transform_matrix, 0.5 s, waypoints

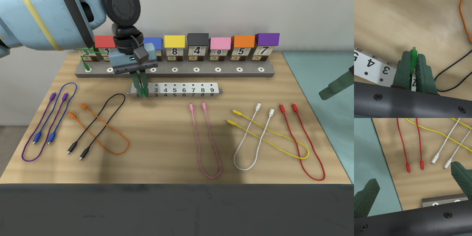R 428 -391 185, 8 1 -100, -7 100 1, 110. L 511 105 94, -26 -6 -96, -27 96 1, 10. Base. Head 0 60. Camera 213 0 444, 50 0 -87, 0 -100 0
right matrix: -0.994 -0.074 0.076 0.428 -0.073 0.997 0.011 -0.391 -0.076 0.006 -0.997 0.185; gripper: 0.110
left matrix: -0.929 -0.265 -0.258 0.511 -0.258 0.964 -0.062 0.105 0.265 0.009 -0.964 0.094; gripper: 0.010
base: 0.000 0.000 0.000
head: 0.001 1.052

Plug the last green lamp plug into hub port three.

right matrix: -0.994 -0.074 0.076 0.428 -0.073 0.997 0.011 -0.391 -0.077 0.006 -0.997 0.185
left matrix: -0.958 -0.125 0.260 0.545 -0.118 0.992 0.043 0.091 -0.263 0.011 -0.965 0.105; gripper: 0.000
head: -0.002 1.051
